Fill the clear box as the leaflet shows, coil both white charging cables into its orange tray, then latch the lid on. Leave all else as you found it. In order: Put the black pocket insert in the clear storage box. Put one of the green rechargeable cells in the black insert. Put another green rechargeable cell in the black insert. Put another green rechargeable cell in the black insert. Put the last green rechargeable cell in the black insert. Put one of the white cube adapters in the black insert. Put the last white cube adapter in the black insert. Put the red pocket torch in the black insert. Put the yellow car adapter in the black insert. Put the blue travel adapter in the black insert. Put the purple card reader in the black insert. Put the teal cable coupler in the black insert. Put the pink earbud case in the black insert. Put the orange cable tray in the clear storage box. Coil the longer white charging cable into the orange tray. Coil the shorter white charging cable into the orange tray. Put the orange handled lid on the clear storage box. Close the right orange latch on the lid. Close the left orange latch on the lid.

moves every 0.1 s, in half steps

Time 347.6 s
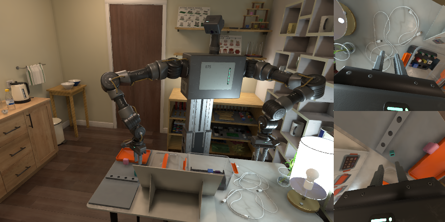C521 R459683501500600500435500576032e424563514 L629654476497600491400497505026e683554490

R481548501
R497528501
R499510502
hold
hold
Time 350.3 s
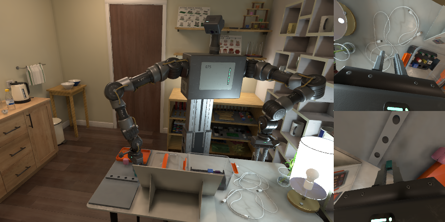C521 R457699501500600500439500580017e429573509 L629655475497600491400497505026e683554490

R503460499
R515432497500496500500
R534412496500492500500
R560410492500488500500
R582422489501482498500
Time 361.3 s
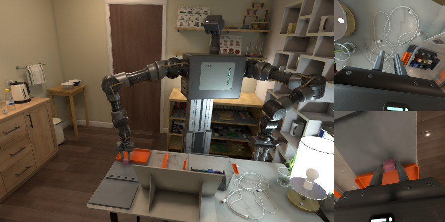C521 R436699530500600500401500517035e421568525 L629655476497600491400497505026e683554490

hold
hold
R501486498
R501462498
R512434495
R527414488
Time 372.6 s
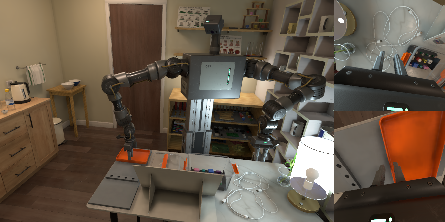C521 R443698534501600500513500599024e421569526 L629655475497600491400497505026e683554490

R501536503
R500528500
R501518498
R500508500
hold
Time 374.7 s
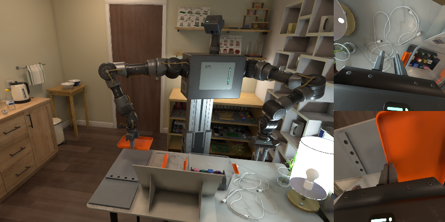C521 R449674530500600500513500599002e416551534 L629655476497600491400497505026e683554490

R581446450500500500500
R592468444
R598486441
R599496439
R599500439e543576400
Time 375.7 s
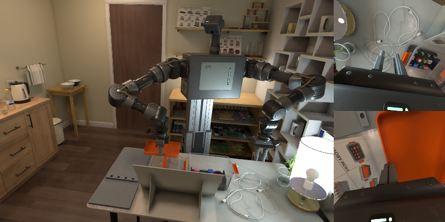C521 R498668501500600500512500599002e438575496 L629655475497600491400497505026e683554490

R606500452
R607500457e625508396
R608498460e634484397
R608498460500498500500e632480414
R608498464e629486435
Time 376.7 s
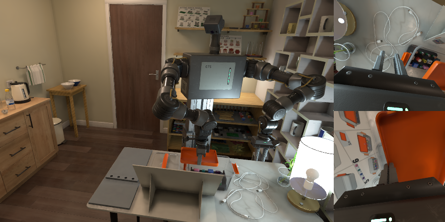C521 R553669483500600500511500599002e500575461 L629655475497600491400497505026e683554490

R598498477
R574498482
R545498489
R521498496
hold
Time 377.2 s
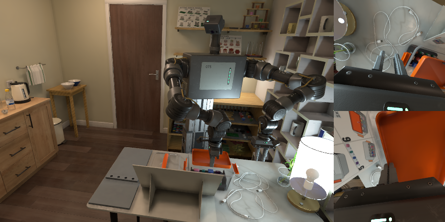C521 R567668479500600500511500599002e515576461 L629655475497600491400497505026e683554490

R500500500
R500500500
hold
hold
R500522500
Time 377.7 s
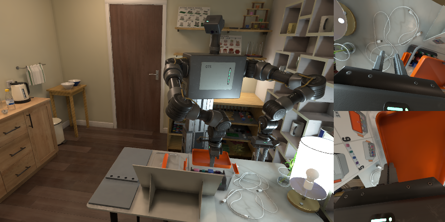C521 R567669479500600500511500599002e515576461 L629655475497600491400497505026e683554490

R499548502
R497566501
R500564500e503538515
R500558500e504532514
R500548500e505526512
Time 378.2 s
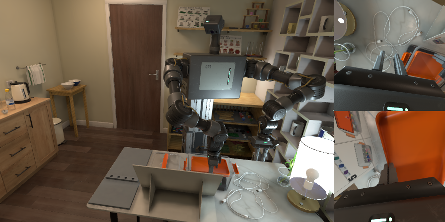C521 R567684479500600500511500599002e516585464 L629655475497600491400497505026e683554490

R500534500
R499524502
R500518500
R500516500
R499516502
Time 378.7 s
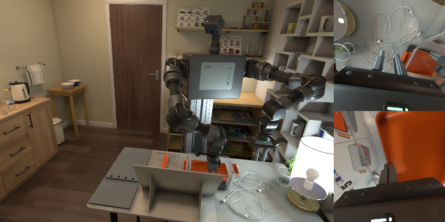C521 R567690479500600500511500599002e516589466 L629655475497600491400497505026e683554490

R499514502
R501510503
R502504501500498500500
hold
hold
hold
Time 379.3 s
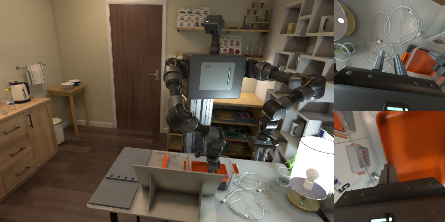C521 R567692479500600500511500599002e516590467 L629655475497600491400497505026e683554490

R499502502500500500510
R499502502500500500507
hold
hold
hold
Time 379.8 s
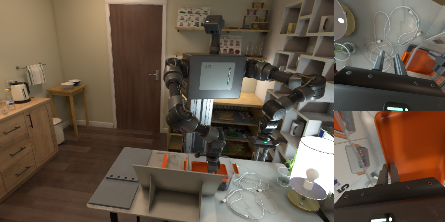C521 R567692480500600500511500599009e516590467 L629655476497600491400497505026e683554490

hold
R500484500
R500458500
R501428498
R500404500e497440473
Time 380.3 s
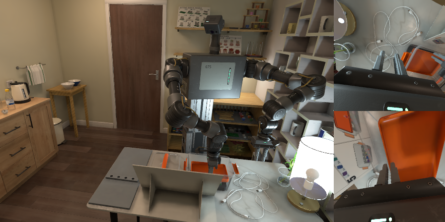C521 R567682479500600500511500599009e515586465 L629655475497600491400497505026e683554490

R500402500e500434472
R500420500e504438477
R499450502e509452484
R502476501e510466490
R502492501e509482496
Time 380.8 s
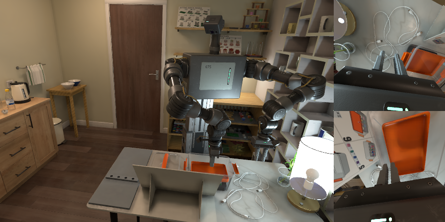C521 R567667479500600500511500599009e516573459 L629655476497600491400497505026e683554490

R500498500e505492498
hold
hold
hold
B499500499
B494500489
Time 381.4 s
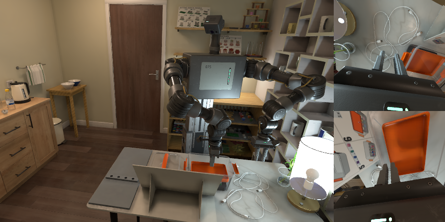C521 R567667479500600500511500599009e516571459 L629655476497600491400497505026e683554491

B485500472
L496498502 B475501452
R493498508 B468502437
B466502432
R494498503 B467502436
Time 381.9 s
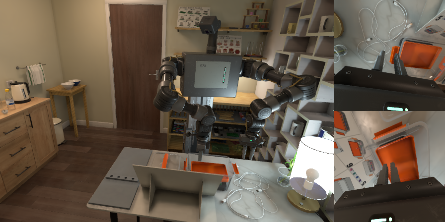C521 R550667494500600500526500596009e497572482 L611654481495600492402497521026e667554487

R501500498 B474502448
B484501467
R508502493
L506504494
hold
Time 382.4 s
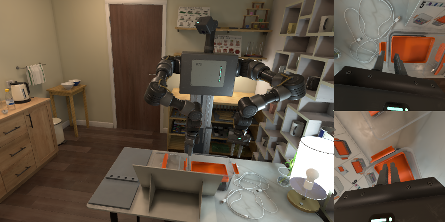C521 R540667504500600500536500593009e486572497 L599655484495600492405497531026e655554485

hold
hold
hold
hold
hold
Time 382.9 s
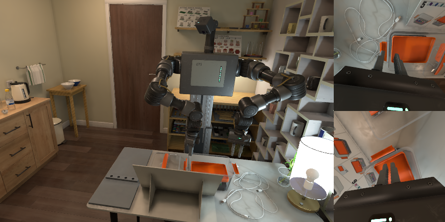C521 R540667504500600500536500593009e486572497 L600654485494600492405497530026e656554485

R492500502499492502535 L514518487501498498500
R483500509498482503500 L527536476503496499500
R472500516497472505500 L544556463504492498500
R467502518497468505500 L553566454504490498500
R464502519494464506500 L561574449504490498500
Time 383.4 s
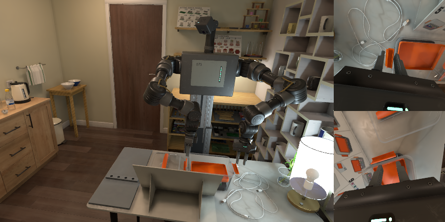C521 R536667507497600498519503598043e485571497 L608665477497600495403498526026e660560487

R462502518494462506500 L562576448504490498500
R462502518494462506500 L560576447504490498500
R462502518494462506500 L560576447504490498500
R464502519494462506500 L556574449504492498500
R461500519493462505500 L553572454504492498500
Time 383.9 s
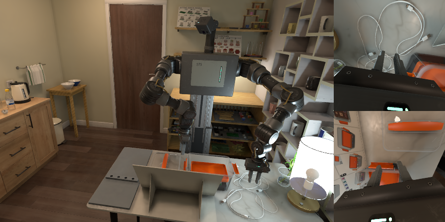C521 R526668511494599491485508599044e480571498 L623684464499600499402499517026e661572490

R464500519494462503500e476496505 L539566464501494498500
R464502519494462503500 L527564476
R465502517494462503500 L513562489500498500500
R464502519492464502500 L507562495
R463502520492462502500 L501560498498498499500
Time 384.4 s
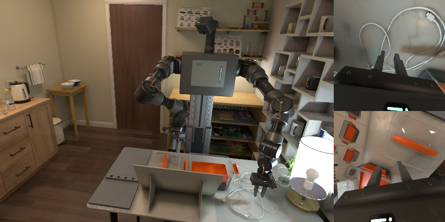C521 R517668516496598483454513588044e473571501 L630701458499600501401499514026e653585493

R466502520493462501500 L500552500
R466502520493462501500e431518537 L498536499
R466502520493462501500e416528551 L498522499
R466502520491462500500 L500512500
R466502520492462498500
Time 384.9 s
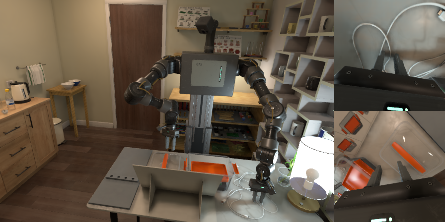C521 R509669521502597476427518566044e455576511 L630709458500600500401500513026e647592495

R469502519492460498500 L499508502
R470502517492460498500
R470500517493460496500
R469500519493462496500
R469500519491460495500
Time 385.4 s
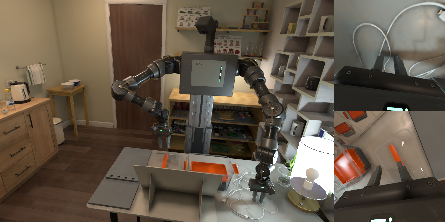C521 R500669526512595472410523537044e429579537 L630709458501600500401501513026e646592495

R471500515491462495500
R478498510494470494500
R487498506496478495500
R494500503
R497500501498496499500
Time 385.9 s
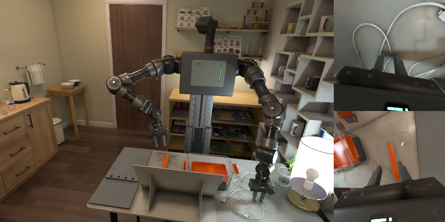C521 R494669529522593472405526514044e419576555 L630709458501600499401501513026e646592495

hold
hold
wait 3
R502500497
hold
hold
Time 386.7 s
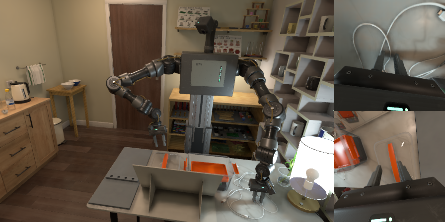C521 R495669529522593471405527514044e419576555 L630709458501600500401501513026e646592495

hold
L499508502501500503474
hold
hold
hold
hold
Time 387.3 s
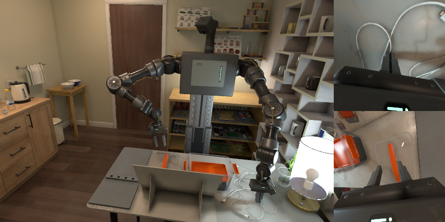C521 R495669529522593471405527514044e419576555 L630709458501600499401501513003e647592495

hold
L492494502502502504500
L492470502504502505500
L497440501505500503500
L502418501505500503500e544428475
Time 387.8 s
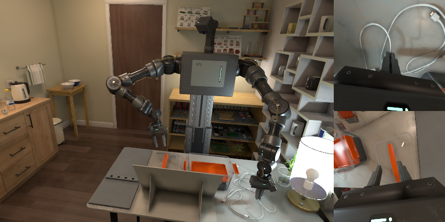C521 R495669529522593472405527514044e419576555 L629701458499600502401499514003e651587493

L502404501
L501398503502500504500
L500392500503500506500
L500392500505500507500
L500392500505504512500
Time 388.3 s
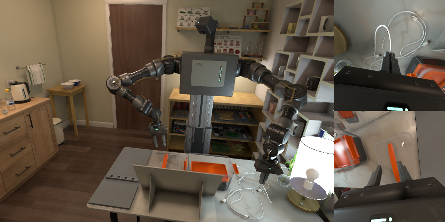C521 R495669529522593471405527514044e419576555 L629675458494600504401494514003e664567490

L500392500505514516500
L499392502504522521500
L497390501504526525500
L499392502506526531500
L500394500505526532500e546438524
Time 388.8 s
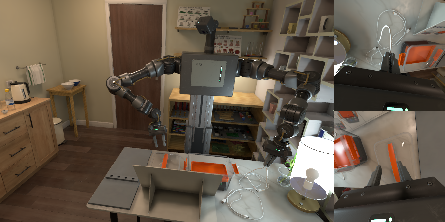C521 R495669529522593471405527514044e419576555 L629648458475596510409473532003e679550493

L500396500505526532500
L498398499505524532500
L498398499504522534500
L500398500501522535500
L500398500498524536500
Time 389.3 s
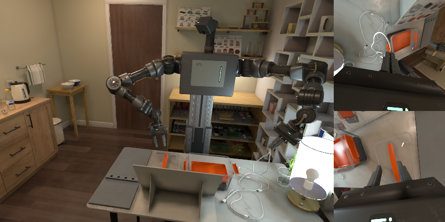C521 R495669529522593471405527514044e419576555 L629622458451585519429449549003e688538499

L500396500498522536500
L500396500497522533500
L500394500496522532500
L498392499493520533500
L500392500491518532500
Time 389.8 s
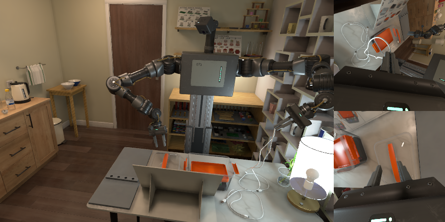C521 R495669529522593471405527514044e419576555 L629595458433569526457435562003e691530503

L500392500489518531500
L499394502490518529500
L497392501489516528500
L498392499485516526500
L500392500483514525500
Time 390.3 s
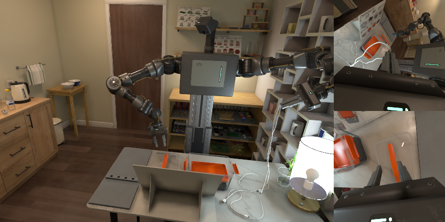C521 R495669529522593471405527514044e419576555 L629567458422555530483435574003e692520507

L499394502482514524500
L500390500482512524500
L500392500483512522500
L500392500481512521500
L497392501482512520500
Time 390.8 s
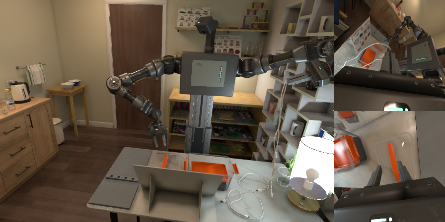C521 R495669529522593471405527514044e419576555 L629540458415544530503447585003e691510511

L496392502482510520500
L494392503480510519500
L492394507478510518500
L488394509478508518500
L482392511477506519500e491476508
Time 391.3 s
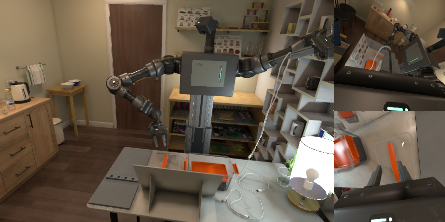C521 R495669529522593471405527514044e419576555 L627512460412536530517464592003e689502514

L476392514476504518500
L472392516474504517500
L469394519473504515500
L465398521473504515500
L460406526473504515500e484478505
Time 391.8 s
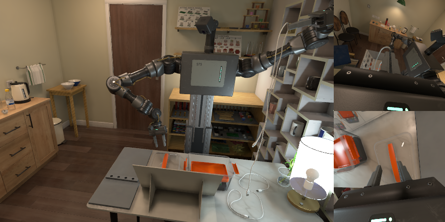C521 R495669529522593471405527514044e419576555 L619486464408530526524489596003e686495516

L456424528473506512500
L450442531473510508500
L447462532475516504500
L443474536476518502500
L439484539475520500500
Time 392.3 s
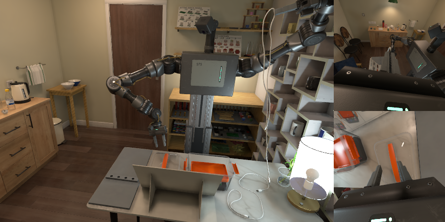C521 R495669529522593471405527514044e419576555 L606474473410532530535513593003e681491516

L436488540475522500500
L432490542473524499500
L432492542475524500500
L434494543475524500500
L439498539477524501500
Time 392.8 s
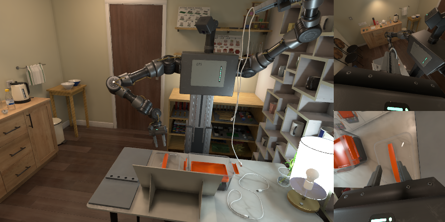C521 R495669529522593471405527514044e419576555 L589472484418541540554532578003e673486514

L445500536477524501500
L449500533476522502500
L453500531475522504500
L456500528476522505500
L463500525478520506500
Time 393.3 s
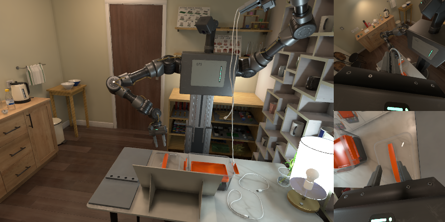C521 R495669529522593471405527514044e419576555 L577472491425548546566548557003e665482514

L468500521479518509500
L471500518479518509500
L477500517479516509500
L480498514484512507500
L484498512492508502500
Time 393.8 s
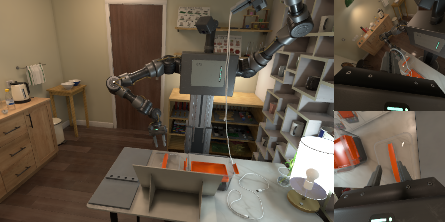C521 R495669529522593471405527514044e419576555 L570472496428551548569561539003e661481513

L488500509
L493500505
L496500502
hold
hold
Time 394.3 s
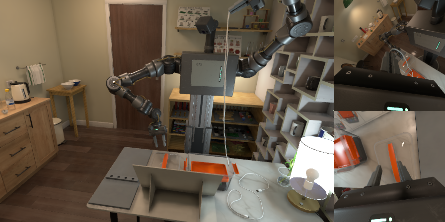C521 R495669529522593471405527514044e419576555 L568472497429551548570561538003e659480513

L519514506510498490500
L538528515520494481500e520506505
L544536520524492477500
L540536523525494475500
L529534526524494474500
